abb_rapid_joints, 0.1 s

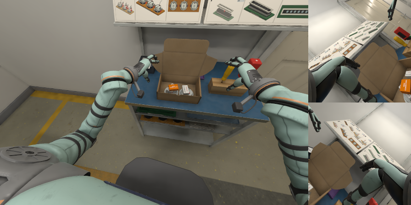R joints 32 38 -12 135 42 -79 53, 529 -155 267, 61 22 -77, 72 26 64, 81, tips 13 -10 103, 18 89 104, 3 90 105. L joints 26 26 -9 133 38 -75 39, 532 146 234, 61 -22 -77, -72 26 -64, 81, tips 13 11 103, 17 -85 105, 4 -89 105. Torso joints 230. Base. Camera 158 18 563, 52 19 -83, 27 -96 -5
T_ROB_R: MoveAbsJ [32.2,37.8,-12.1,135.3,41.7,-79.3,53.2], vmax, fine, tool0;
T_ROB_R: g_MoveTo 80.6;
T_ROB_R: Set_thumb [12.7,-10.4,103.3];
T_ROB_R: Set_index [17.8,89.1,104.2];
T_ROB_R: Set_middle [3.5,89.6,105.2];
T_ROB_L: MoveAbsJ [25.6,26.4,-8.9,132.8,38.0,-74.9,39.2], vmax, fine, tool0;
T_ROB_L: g_MoveTo 80.6;
T_ROB_L: Set_thumb [13.2,10.5,103.3];
T_ROB_L: Set_index [17.4,-85.3,105.4];
T_ROB_L: Set_middle [3.6,-89.5,105.4];
Set_torso [229.9];
Set_base [0.0,0.0,0.0];

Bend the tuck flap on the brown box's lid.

T_ROB_R: MoveAbsJ [32.2,37.8,-12.2,135.2,41.7,-79.3,53.2], vmax, fine, tool0;
T_ROB_R: Set_thumb [12.6,-10.2,103.3];
T_ROB_R: Set_index [17.8,89.0,104.3];
T_ROB_R: Set_middle [3.4,89.4,105.3];
T_ROB_L: MoveAbsJ [25.6,26.5,-8.8,132.7,38.0,-74.8,39.2], vmax, fine, tool0;
T_ROB_L: Set_thumb [13.2,10.7,103.5];
T_ROB_L: Set_index [17.4,-88.4,104.6];
T_ROB_L: Set_middle [3.6,-89.6,105.4];
Set_base [6.9,-26.8,3.0];
